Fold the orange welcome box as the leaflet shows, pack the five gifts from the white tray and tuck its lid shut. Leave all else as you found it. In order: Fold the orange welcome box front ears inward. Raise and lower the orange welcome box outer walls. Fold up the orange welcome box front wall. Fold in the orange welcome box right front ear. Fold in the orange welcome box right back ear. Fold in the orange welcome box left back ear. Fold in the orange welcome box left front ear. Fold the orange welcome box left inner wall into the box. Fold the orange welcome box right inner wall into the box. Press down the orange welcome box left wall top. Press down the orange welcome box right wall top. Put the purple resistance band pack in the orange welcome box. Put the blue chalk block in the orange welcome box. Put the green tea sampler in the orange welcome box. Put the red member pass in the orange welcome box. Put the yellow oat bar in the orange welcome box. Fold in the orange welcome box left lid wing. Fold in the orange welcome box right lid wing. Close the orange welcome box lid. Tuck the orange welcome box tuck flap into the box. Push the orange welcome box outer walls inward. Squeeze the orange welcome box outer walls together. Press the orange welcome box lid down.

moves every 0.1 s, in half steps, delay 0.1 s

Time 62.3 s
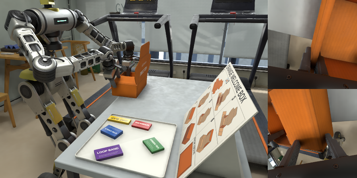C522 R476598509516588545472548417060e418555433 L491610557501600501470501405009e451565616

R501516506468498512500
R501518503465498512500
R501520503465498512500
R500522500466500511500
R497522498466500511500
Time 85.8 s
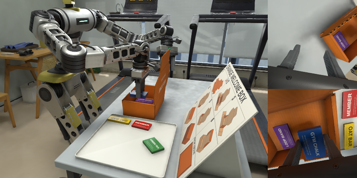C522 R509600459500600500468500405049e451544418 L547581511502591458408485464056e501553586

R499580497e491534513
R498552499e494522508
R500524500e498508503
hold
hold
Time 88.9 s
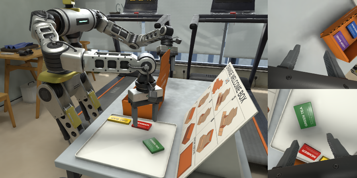C522 R515598399500600501408500462066e445537409 L547581511502591458408485464056e501553586

R503498499
hold
hold
hold
R511526474495496497503
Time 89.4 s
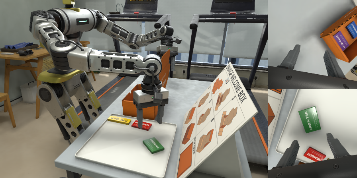C522 R516598399500600500408500462066e445537409 L547581511502591458408485464056e501553586

R522552450489492495500
R519558458491492496495
R513550475495494497500
R506544487
R503538495
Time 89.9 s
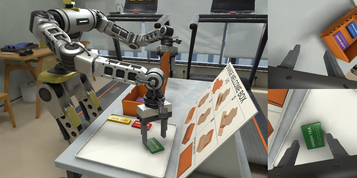C522 R519611390503600494410500457064e451541416 L547581511502591458408485464056e501553586

R501524498
hold
hold
hold
R500500500498500499480
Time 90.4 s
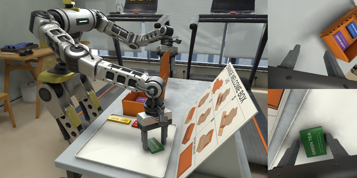C522 R520615390503600494410500457064e453542418 L547581511502591458408485464056e501553586

hold
hold
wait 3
R500496500
R499474502
R494452505502498501500
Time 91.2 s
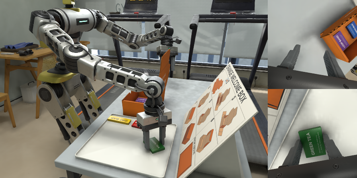C522 R520614390504600493410500457049e451541416 L547581511502591458408485464056e501553586

R474448521503490502500
R451456537503484502500
R434460547503478502500e422486444
R426460556505474503500
R424462562505472506500
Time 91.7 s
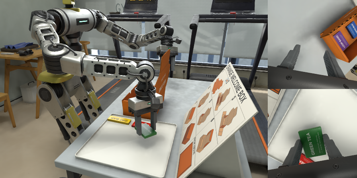C522 R508601398503600495417500445049e433538402 L547581511502591458408485464056e501553586

R429464568505472506500
R447470580505472503500
R470476593503472502500
R497482597502474501500
R522490600500478500500
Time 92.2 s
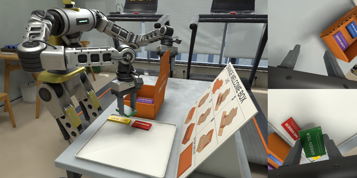C522 R495592419502600499434500425049e426536399 L547581511502591458408485464056e501553586

R533496600500480500500e561510527
R536498600499482497500
R538496596499482497500
R538496596499482497500
R538498596499482497500
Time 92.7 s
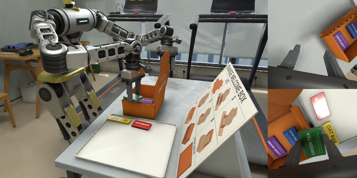C522 R504591446503600498448500414049e443540409 L547581511502591458408485464056e501553586

R538498596499482497500
R538496596499482497500
R538498596498482496500e561498563
R533518586498484496500e550502561
R527544570499488497500
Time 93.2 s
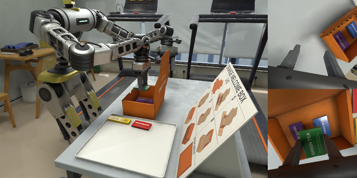C522 R514591473506600497464500407049e460541426 L547581511502591458408485464056e501553586

R517572543501492498500
R506590516
R501582503
R498556499
R498528499
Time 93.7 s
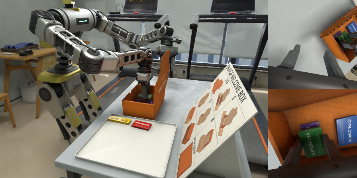C522 R517610480507600498468500405049e460550433 L547581511502591458408485464056e501553586

R498510499
hold
R501502498
hold
R500502500500500500517
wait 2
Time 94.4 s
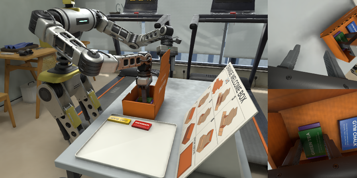C522 R517612480507600498468500405065e460550433 L547581511502591458408485464056e501553586

hold
R500498500
R500468500
R501428498
R497406493e510456478
R491408482
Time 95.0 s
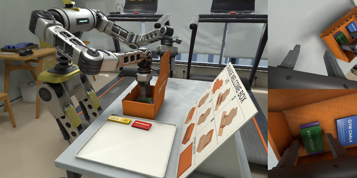C522 R517602480507600498468500405066e461545430 L547581511502591458408485464056e501553586

R481434458501502503500
R468466430501502506500
R461488412501502506500
R458498409502504504500
R460500410501504503500
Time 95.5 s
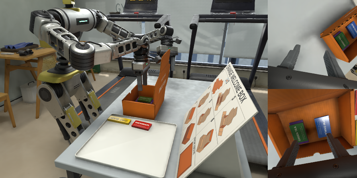C522 R509590463505600499467500406066e451541415 L547581511502591458408485464056e501553586

R460500410499504504500
R460498410501504506500e437482450
R460498410e435478453
R464510415499502497500
R468524423495504489500
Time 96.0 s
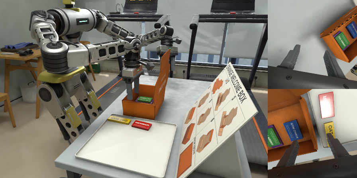C522 R498590439502600499464500407066e433537402 L547581511502591458408485464056e501553586

R482542449491504482500
R501552481488504475500
R506540499490502479500
R503516502
hold
